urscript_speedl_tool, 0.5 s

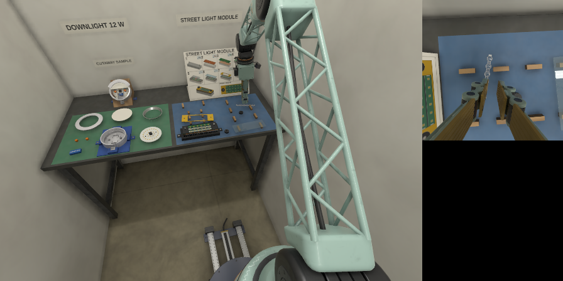R 210 693 977, 12 99 -2, 1 -2 -100, 21. Camera 755, 0 74 67, 100 0 0

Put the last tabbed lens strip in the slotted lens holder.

speedl(in_tool([-0.005, -0.026, 0.028, 0.01, -0.14, 0.05]), a=5)
rq_move(224)
